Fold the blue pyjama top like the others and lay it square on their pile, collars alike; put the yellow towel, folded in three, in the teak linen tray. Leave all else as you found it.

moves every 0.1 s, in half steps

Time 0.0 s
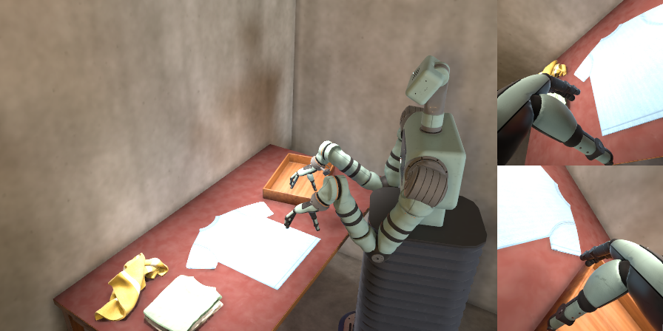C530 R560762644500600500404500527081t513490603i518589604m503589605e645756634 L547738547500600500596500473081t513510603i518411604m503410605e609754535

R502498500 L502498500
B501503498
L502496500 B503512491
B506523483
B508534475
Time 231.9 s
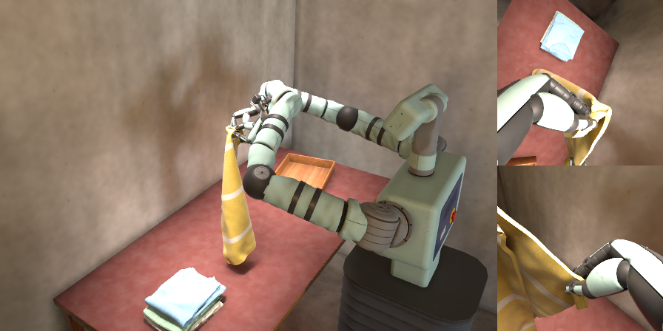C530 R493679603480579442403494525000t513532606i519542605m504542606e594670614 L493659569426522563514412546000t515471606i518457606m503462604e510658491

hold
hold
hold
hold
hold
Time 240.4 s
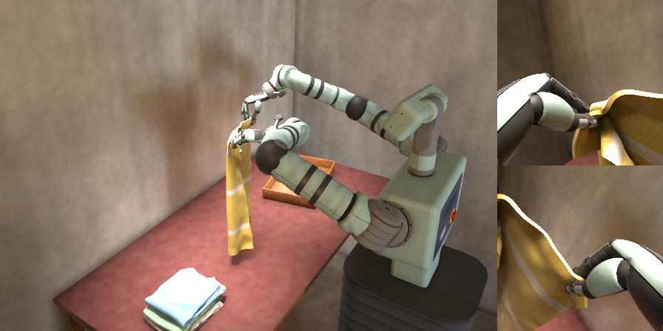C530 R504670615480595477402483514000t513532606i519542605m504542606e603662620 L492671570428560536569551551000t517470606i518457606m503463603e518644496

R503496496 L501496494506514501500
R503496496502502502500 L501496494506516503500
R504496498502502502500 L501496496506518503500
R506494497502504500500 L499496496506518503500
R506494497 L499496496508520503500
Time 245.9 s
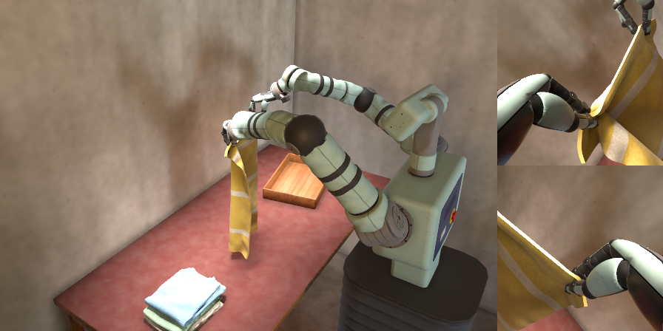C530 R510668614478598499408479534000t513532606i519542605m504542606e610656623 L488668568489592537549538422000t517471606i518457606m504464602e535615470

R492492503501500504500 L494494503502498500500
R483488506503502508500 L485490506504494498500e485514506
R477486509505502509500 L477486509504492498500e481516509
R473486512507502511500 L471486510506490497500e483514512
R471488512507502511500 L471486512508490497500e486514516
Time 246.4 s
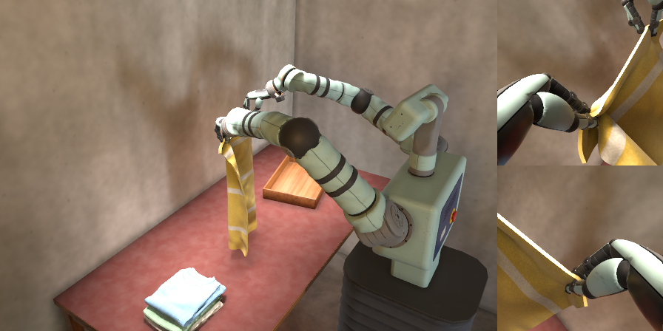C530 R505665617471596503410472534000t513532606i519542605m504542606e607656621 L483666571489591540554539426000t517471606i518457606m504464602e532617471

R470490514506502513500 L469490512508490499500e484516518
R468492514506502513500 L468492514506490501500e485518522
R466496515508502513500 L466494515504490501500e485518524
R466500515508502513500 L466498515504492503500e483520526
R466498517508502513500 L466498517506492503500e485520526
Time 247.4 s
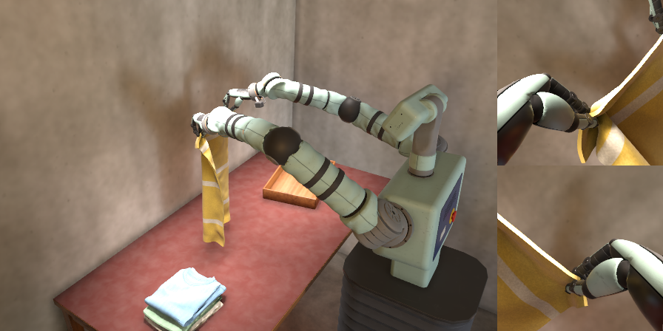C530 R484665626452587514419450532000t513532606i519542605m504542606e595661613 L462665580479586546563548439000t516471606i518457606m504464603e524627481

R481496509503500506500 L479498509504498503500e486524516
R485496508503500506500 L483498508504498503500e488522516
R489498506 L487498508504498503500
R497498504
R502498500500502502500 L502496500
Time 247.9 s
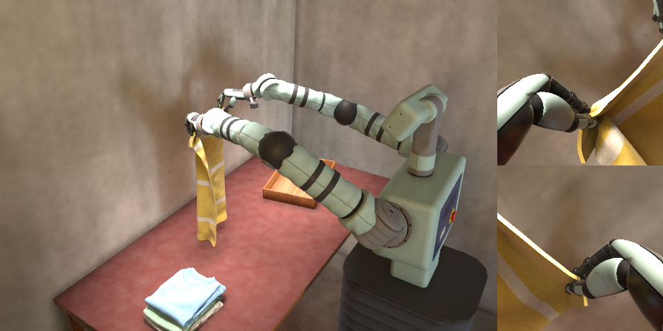C530 R479665628450585515421448531000t513532606i519542605m504542606e591661608 L458665582476584548563551441000t516470606i519457606m504463603e521632484

hold
hold
hold
hold
hold
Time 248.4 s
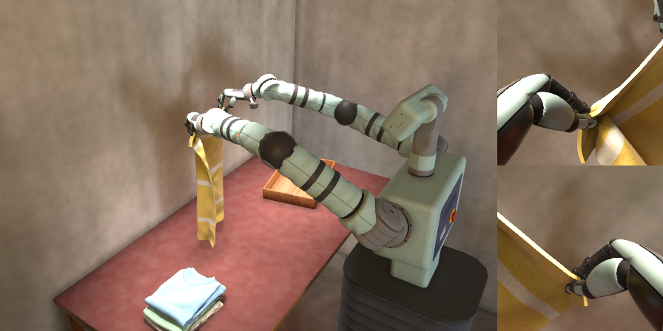C530 R479665628449585515421447532000t513532606i519542605m504542606e591661608 L458665582476584548563551442000t516470606i519457606m504463603e521632484

hold
hold
L508498499
hold
hold
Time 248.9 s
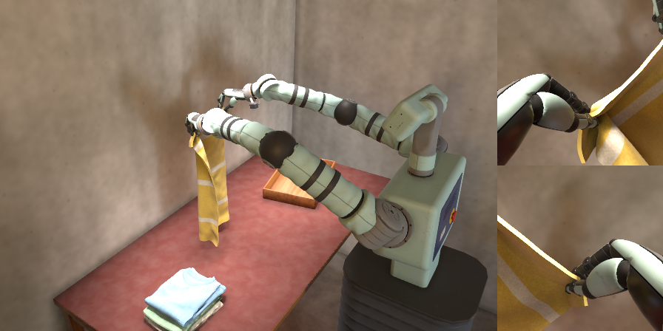C530 R479665628449585515421447532000t513532606i519542605m504542606e591661608 L458665582476584548563551442000t516470606i519457606m504463603e522631484

L504496498
hold
hold
hold
hold
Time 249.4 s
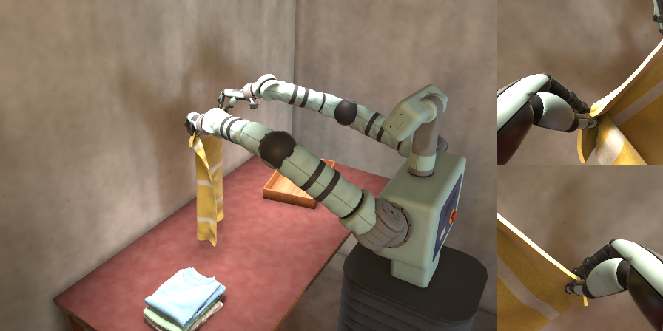C530 R479665628449585515421447532000t513532606i519542605m504542606e591661608 L458665582476584548563551442000t516470606i519457606m504463603e521631484

hold
hold
hold
hold
hold
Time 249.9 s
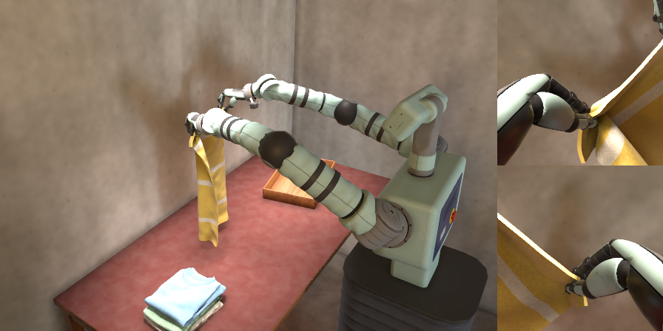C530 R479665628449585515421447532000t513532606i519542605m504542606e591661608 L458665582476584548563551442000t516470606i519457606m504463603e521631484

hold
hold
hold
hold
hold
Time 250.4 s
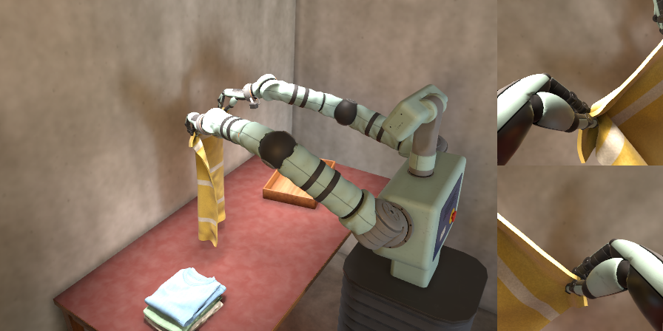C530 R479665628449585515421447532000t513532606i519542605m504542606e591661608 L458665582476584548563551442000t516470606i519457606m504463603e521631484

hold
hold
hold
hold
hold
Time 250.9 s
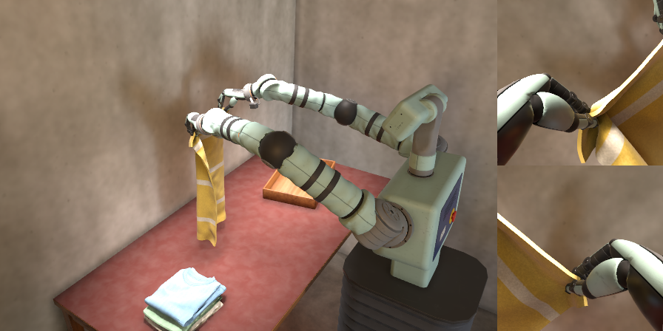C530 R479665628449585515421447532000t513532606i519542605m504542606e591661608 L458665582476584548563551442000t516470606i519457606m504463603e521631484

hold
hold
hold
hold
hold
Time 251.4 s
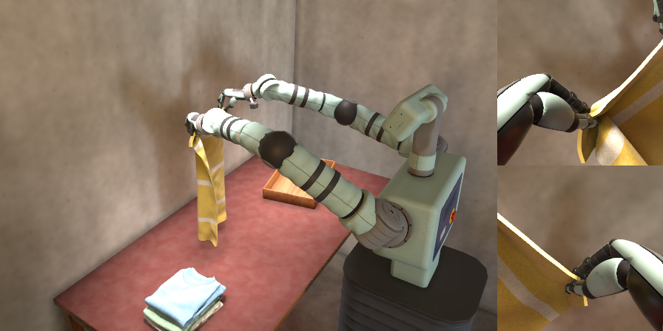C530 R479665628449585515421447532000t513532606i519542605m504542606e591661608 L458665582476584548563551442000t516470606i519457606m504463603e521631484

hold
hold
hold
hold
R512502496 L512502496500504500500
R517506494500500498500 L519508493498508496500
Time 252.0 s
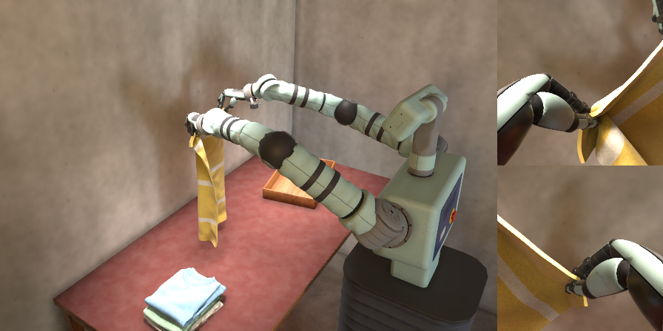C530 R479665628449585515421447532000t513532606i519542605m504542606e592662609 L458665582476584549563551441000t516470606i519457606m504463603e521632484

R521510491498500496500 L523512493497510494500
R525512493497500494500 L525512493497510494500
R529514492 L527514490495510495500
R531516492497500494500 L529518492495512495500
R533520492497498492500 L531520494495512493500
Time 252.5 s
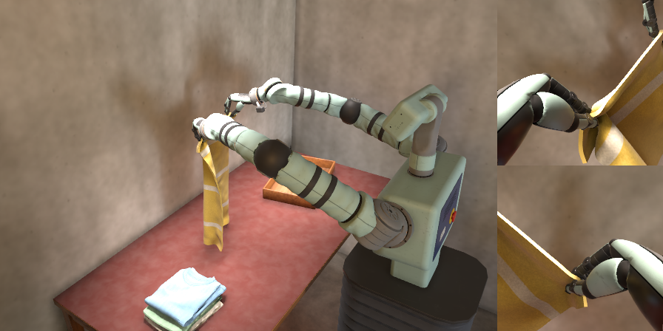C530 R485669627452587514420450533000t513532606i519542605m504542606e597663616 L464669580485587547559546434000t516471606i518457606m504464603e518635478

R533522492497498492500e525502521 L533522492495512493500
R535522493497500492500e523502519 L537524493493512493500
R537524493497500492500e527510521 L539526493493512493500
R542526495495500493500 L541526493493512493500
R544534494495498491500 L544534494491512493500
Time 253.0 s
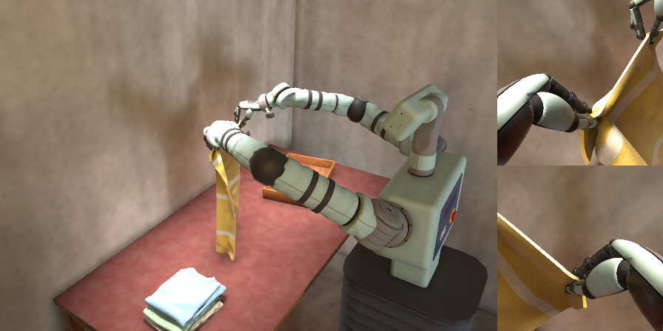C530 R495677625458590512416457534000t513532606i519542605m504542606e605665623 L473677579496590543554538425000t516471606i518457606m504464602e515637474

R544532496495498491500 L544532498493512493500
R546536498495498491500 L546536498493512491500
R546536498495498491500 L546536496491510493500
R546534498495498491500 L546536496491510493500
R546534498495498491500 L548534496491508493500
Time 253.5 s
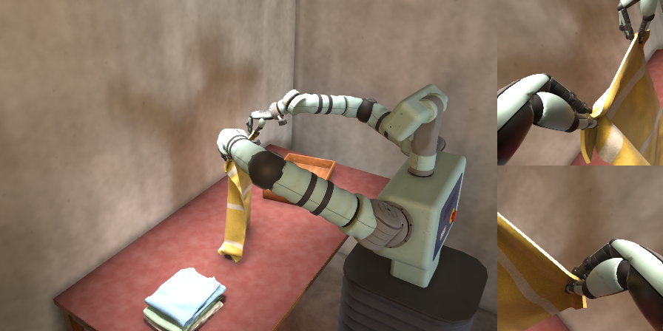C530 R508688624466594507412466534000t513532606i519542605m504542606e615669629 L486688578507593536548528417000t516471606i518457606m504464602e514639474

R546532494495498491500 L548532496491506495500
R544532494495500491500 L546532494491504495500
R542530495497500492500 L543530492491504495500e510488515
R539528493497500492500 L539528491492504497500e510488515
R539524493497500490500 L537526493492502497500e508492513
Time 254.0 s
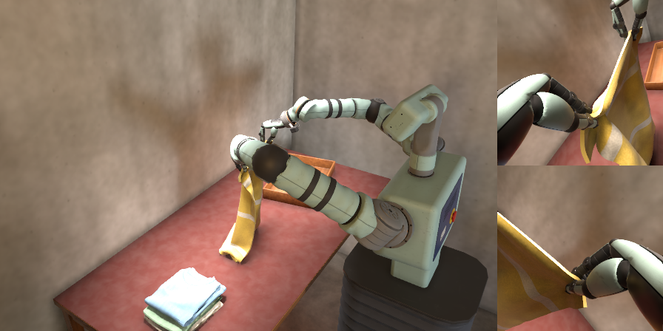C530 R519697623472596504410473535000t513532606i519542605m504542606e624671633 L497697577513595528546520413000t516471606i518457606m504464602e517636476

R537522491497500492500 L537524491494502497500
R533522492497500494500 L535522491494502497500
R529520492497500492500 L531520492494502497500
R527518492497498492500 L529518492496502499500
R525514493497500494500 L527516492496500499500
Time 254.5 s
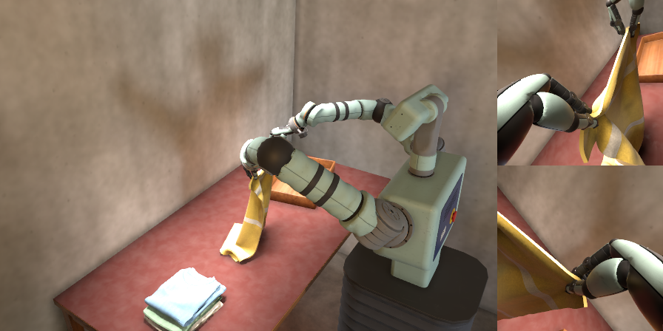C530 R528705622480598501408481535000t513532606i519542605m504542606e630672635 L507705575516596522545513412000t516471606i518457606m504464602e520632480

R521510493498500496500 L523512493496500499500
R514504496 L515506494
hold
hold
R499498496
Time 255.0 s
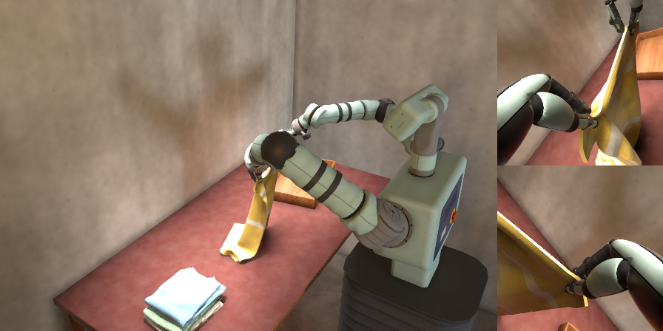C530 R531706621481598500408483536000t513532606i519541605m504542606e632672635 L510707575516597520545511411000t516471606i518457606m504464602e521631482

hold
hold
L503498496
L501498496
hold
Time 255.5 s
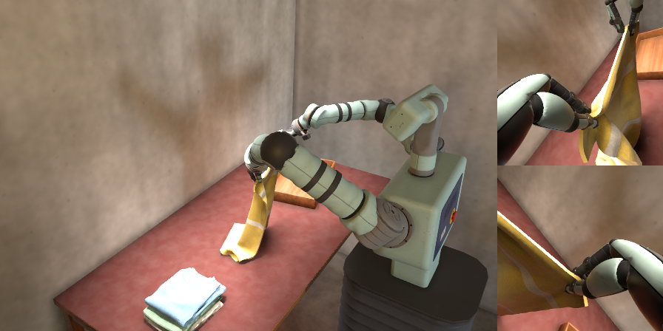C530 R531707621481598500408483535000t513532606i519541605m504542606e632672635 L510707575516597520545511411000t516471606i518457606m504464602e521631481

hold
hold
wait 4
R509496495500500498500 L511496493498500498500
R515494492 L519496488
R521494487499498496500 L524496485498502498500
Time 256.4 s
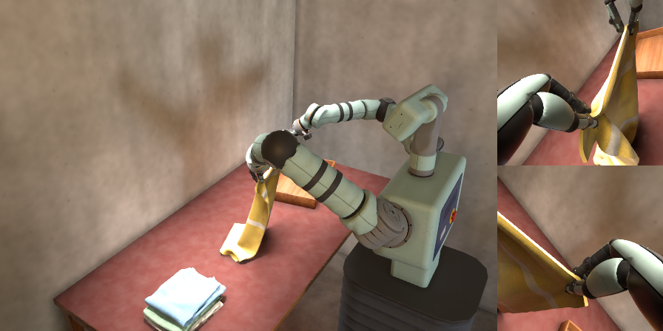C530 R533706620483598499408484535000t513532606i519541605m504542606e633672635 L512707573517597519545510411000t516471606i518457606m504464602e522630481

R524494485 L528496484496504497500
R526494485498498496500 L532494482
R528494482497498494500 L532494480496502497500
R532492482497498494500 L536496479496502497500
R532492482499498494500 L538496479496502497500
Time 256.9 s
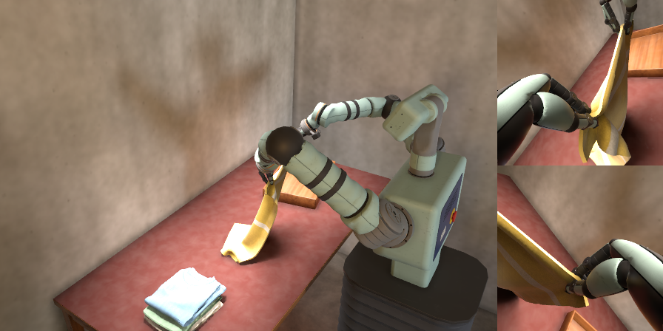C530 R540706616486599498407488534000t513532606i519541605m504542606e638669636 L519706569520597516543506410000t516471606i518457606m504464602e524626479

R532492482499498494500 L538494479495502495500e509488495
R532492482497498494500 L536494479495504495500e507490493
R530492482497498494500 L536496479496504497500e505494493
R528494482497498494500 L534496480496502497500
R526494485497498494500 L530494482496502497500
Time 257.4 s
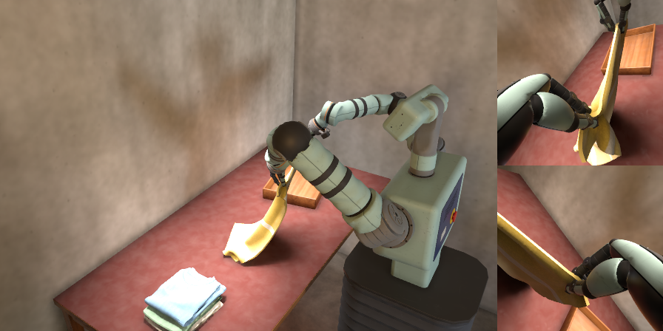C530 R549704611492600495406494532000t513532606i519541605m504542606e643667636 L530705564525596511542500409000t516471606i518457606m504464602e528622477

R524494485499498494500 L528496484496502497500
R521494487499498496500 L524496485496502499500
R519494490498498496500 L519496488498502498500
L513498492
L505498495
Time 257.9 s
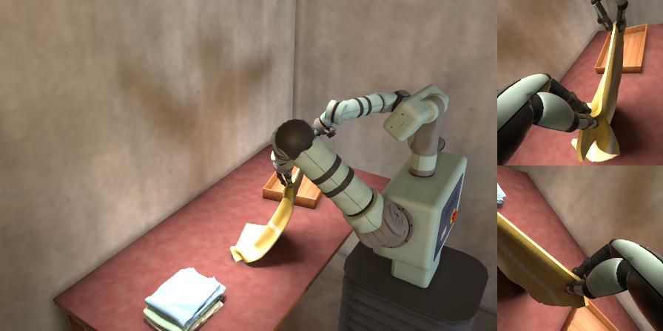C530 R554704609495600494405497531000t513532606i519541605m504542606e646665636 L535704562526596509540497409000t516471606i518457606m504464602e529620475

hold
hold
hold
hold
hold
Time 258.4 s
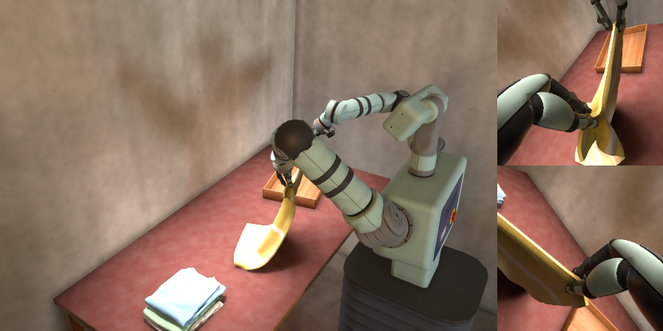C530 R553704609495600494405497531000t513532606i519541605m504542606e646665636 L534704562526596508540497409000t516471606i518457606m504464602e529620475

hold
R502496498
hold
hold
hold
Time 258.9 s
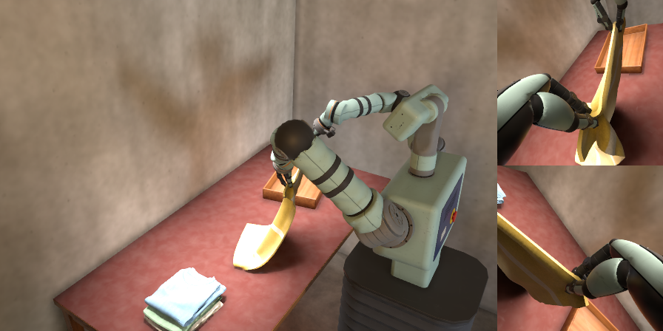C530 R554704609495600494405497531000t513532606i519541605m504542606e646665636 L534704562526596508540497409000t516471606i518457606m504464602e529620475

hold
hold
R503506494 L505506493498500500500
R505514491500498498500 L509516489496498501500e504498512
R507520489499498496500 L512520486496498501500e502502512
R508522487499498494500 L514522484494498499500e495506511
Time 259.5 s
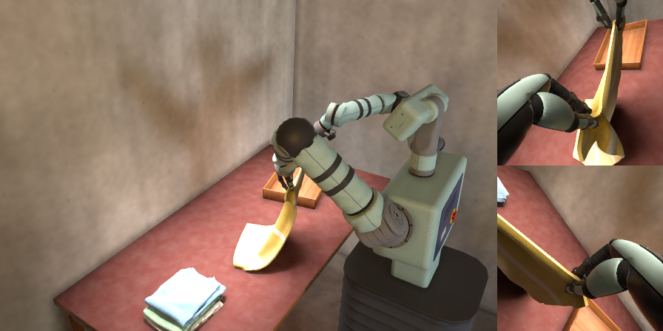C530 R554707608496600494405498530000t513532606i519541605m504542606e645666636 L536708560526596507542495409000t516471606i518457606m504464602e530620477

R510526487497498494500 L516526484494496499500e491510509
R510528487497498494500 L516530482494496499500e485516510
R512530484499498492500 L518532482494496499500e481522509
R514530484499498492500 L520532481492496499500e483520510
R516534484497498492500 L522534481492496499500
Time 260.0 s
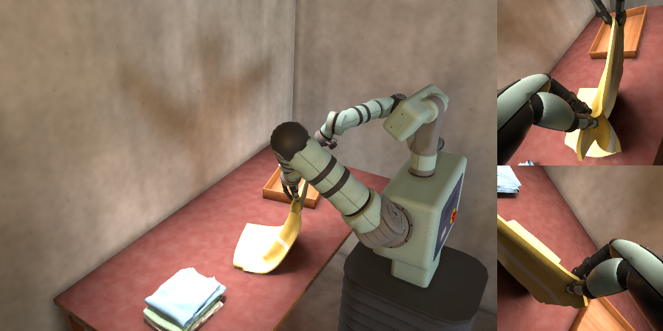C530 R557716604503600492404505529000t513532606i519541605m504542606e645669636 L540716556527596501545488412000t516471606i518457606m504464602e527624480

R518534484497498492500 L526536481492496499500
R522534483497498492500 L528536480492494497500
R524536483497498492500e500510500 L528536480490494497500
R524536483497498492500e498508498 L528538480490496497500
R524536483497498492500 L528538480489496495500
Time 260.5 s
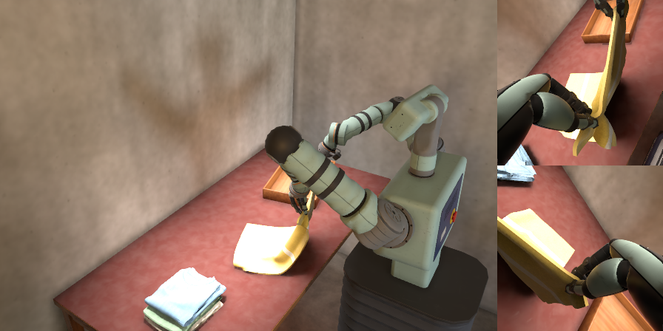C530 R563727600510599490404513527000t513532606i519541605m504542606e645672637 L547727552529595494549480415000t516471606i519457606m504464602e524629486

R526536483497498492500 L528536480489494495500
R526534483497498492500 L528536482489494495500
R526532485497498492500 L528534482491496495500
R526530485497498492500 L530532484491496495500
R526528485497500492500 L528528484491496495500
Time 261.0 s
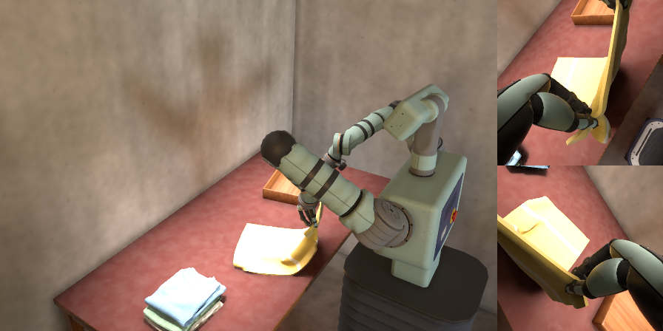C530 R570736597517598487405520525000t513532606i519541605m504542606e646676637 L555737548534593487552470420000t516471606i519457606m504464602e522636494

R526526486499500492500 L526526485491496495500
R525524487499498492500 L525524487491496495500
R521520489497500494500 L521522489493496495500
R521518489498500496500 L519520490493498495500
R519514490499500496500 L517516490494498497500
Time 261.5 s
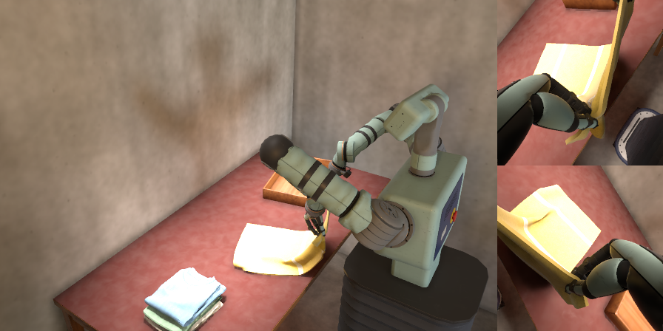C530 R577744593523596485407526524000t513532606i519541605m504542606e648679637 L562745545539590481553461425000t516471606i519457606m504464602e521642500

R509506493 L511506493
R504500498500500498500 L503500496
hold
R500496498
hold
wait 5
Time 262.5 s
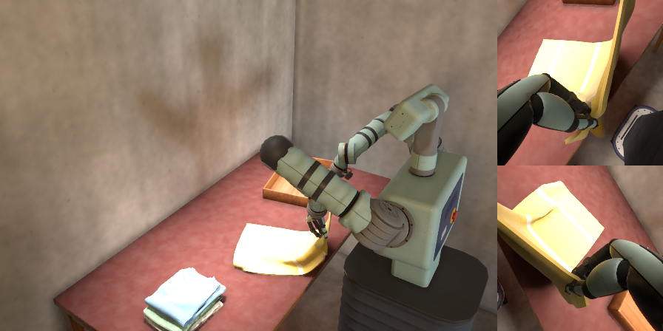C530 R579745593525596485407528524000t513532606i519541605m504542606e648679637 L563746544540590480554459426000t516471606i519457606m504464602e521643501

R500504498 L499504496
R500510498500500498500 L499510496498498498500
R498512498 L498514496
R496514499499500496500 L496516499498498500500
R494516501499500496500 L494516499496496501500
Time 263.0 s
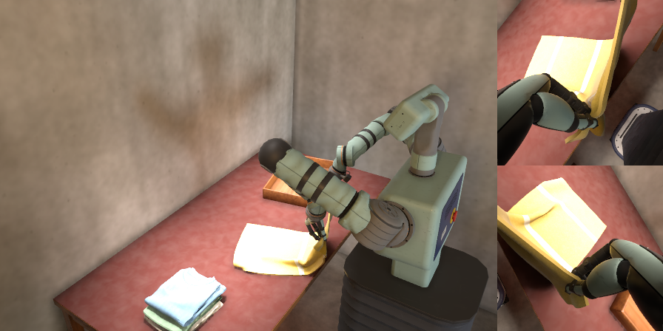C530 R578748593527595485408530524000t513532606i519541605m504542606e646682637 L562749544541589479554458427000t516471606i519457606m504464602e521646502

R492516501499500496500 L492516497496496499500e501508508
R490516501498500496500 L490514497498496498500
R488514502497500494500 L488514500498494500500
R482512504499500494500 L482514502498492500500
R476510505499500494500 L476512503500492498500
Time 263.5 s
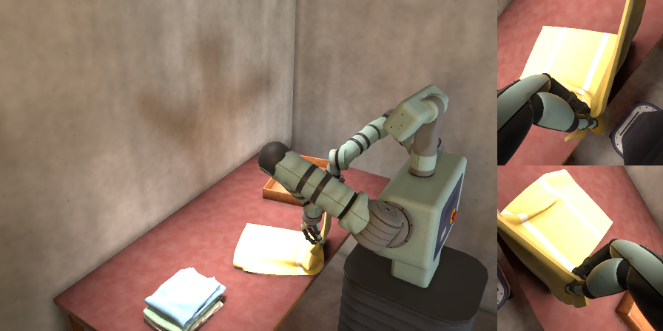C530 R575753594532593483409535523000t513532606i519541605m504542606e642685637 L559754545542588478558455432000t516471606i519457606m504464602e520649504

R471510508499500492500 L472512506500492498500
R469512508499500492500 L469512506498492498500
R467514508499500492500 L467514506498492498500
R467516510497500492500 L465516509498490498500
R465522511497500490500 L465522509498490498500
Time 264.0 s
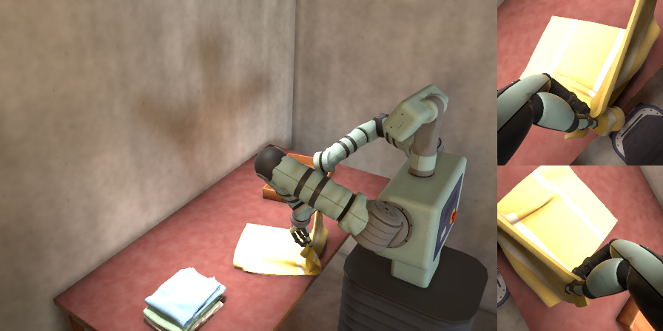C530 R567757597539590481412542522000t513531606i519541605m504542606e632688635 L551758547546587480562453437000t516471606i519457606m504464602e518652503

R465526511499500490500t502523491 L465526509498490498500
R465528511499500492500 L465528509496490497500
R467530510499500492500 L467530510496492497500
R469532508499500490500 L469532508494492497500
R471532508499500490500 L471532508493492495500
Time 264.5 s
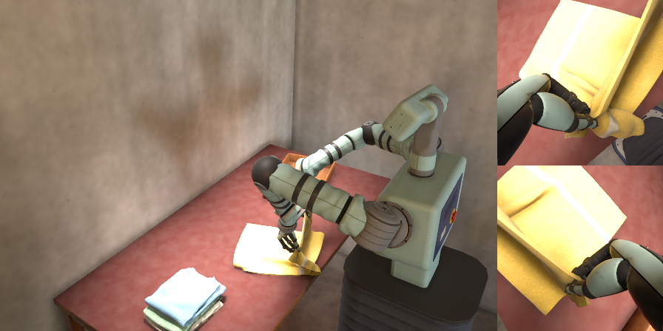C530 R556767600549585479417552521000t513531606i519541605m504542606e620694631 L541767551551584481566447446000t515471606i519457606m504464602e516660504

R475532507497500490500 L475532507493492495500
R476532505497500490500 L476532505493492495500
R480532505499500490500 L480534503493494493500
R482532504499500490500 L482534504493494493500
R484532504499500490500 L484532504493494493500
